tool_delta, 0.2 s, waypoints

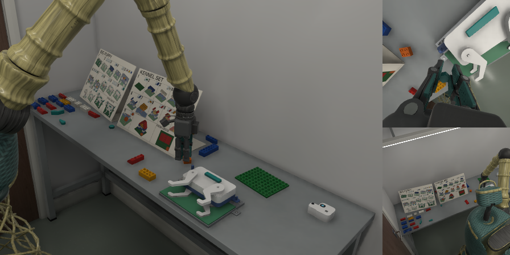R -6 659 1166, -1 100 1, -23 1 -97, 23. Base. Camera 781, 1 43 90, 100 -3 0

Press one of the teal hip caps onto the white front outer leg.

R537527497499501503492 B500500500
